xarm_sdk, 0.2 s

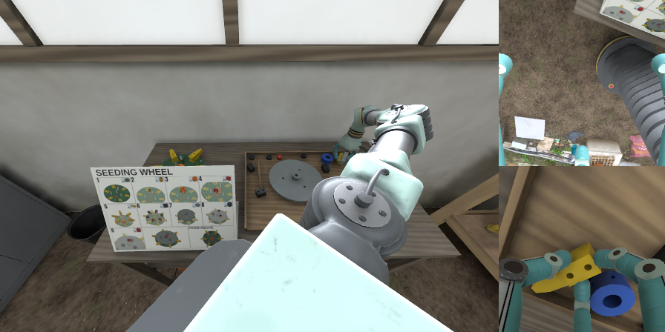R 109 -821 861, 0 0 -100, 75 66 -1, 28, tips 0 -21 146, 19 11 146, -20 12 146. L 496 189 1209, 0 0 -100, 0 -100 0, 142, tips 0 82 147, 71 -41 147, -71 -41 147. Base. Head -50 46. Camera 76 -65 1439, 44 -53 -72, -77 -64 0
right.set_servo_cartesian([109.4, -820.5, 860.7, -179.7, -0.1, 131.3])
right.set_gripper_position(165)
right.move_thumb(0.0, -20.8, 146.3)
right.move_index(18.7, 11.2, 146.0)
right.move_middle(-19.6, 11.7, 146.1)
left.set_servo_cartesian([496.2, 188.9, 1208.8, -180.0, 0.1, 0.0])
left.set_gripper_position(850)
left.move_thumb(0.0, 82.0, 146.6)
left.move_index(71.1, -41.1, 146.5)
left.move_middle(-71.1, -41.0, 146.5)
base.move(0.0, 0.0, 0.0)
head.move(-50.0, 46.0)

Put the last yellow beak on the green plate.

right.set_servo_cartesian([109.7, -819.5, 865.1, -179.9, -0.1, 131.6])
right.set_gripper_position(77)
right.move_thumb(0.0, -15.4, 144.4)
right.move_index(12.6, 7.4, 143.3)
right.move_middle(-12.6, 7.2, 143.1)
left.set_servo_cartesian([496.4, 188.8, 1208.7, -180.0, 0.1, 0.0])
base.move(-0.2, -0.2, 0.0)
